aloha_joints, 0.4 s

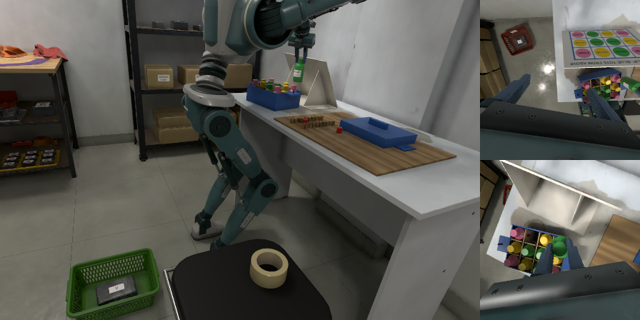R joints 114 17 -105 118 -95 62 67, 384 39 977, 31 25 -92, 61 -80 -1, 25. L joints 136 51 -125 83 -64 96 10, 482 351 1108, 1 0 -100, -26 -97 0, 110. Torso joints 355. Base. Camera -477 -1136 1119, 40 81 -43, 91 -41 7
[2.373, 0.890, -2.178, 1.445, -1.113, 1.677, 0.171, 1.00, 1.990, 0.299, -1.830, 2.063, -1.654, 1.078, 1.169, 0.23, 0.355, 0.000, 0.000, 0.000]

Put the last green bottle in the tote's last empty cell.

[2.375, 0.888, -2.177, 1.442, -1.111, 1.681, 0.171, 1.00, 1.949, 0.016, -1.754, 1.848, -1.597, 1.058, 1.025, 0.15, 0.354, 0.000, 0.000, 0.000]
